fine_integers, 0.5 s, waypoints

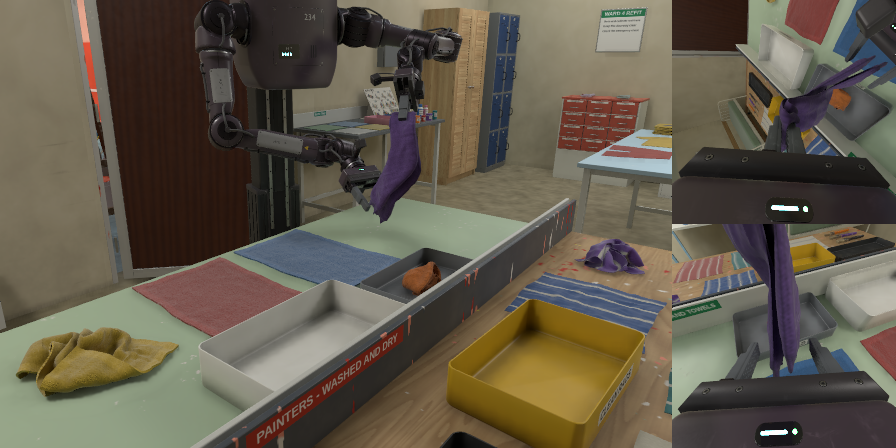R 472 65 186, 84 7 -54, 8 -100 1, 72. L 517 103 411, 58 -51 -63, -38 52 -77, 6. Base. Camera 1564 -671 562, -83 46 -31, 49 87 0
47240,6527,18586,-27287,-1152,-14817,7174,51724,10294,41137,-8834,23606,-10458,620,0,0,0

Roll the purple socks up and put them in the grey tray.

47222,6529,18534,-27240,-1274,-14810,6380,51722,10210,41157,-8832,23598,-10466,404,7,4,1
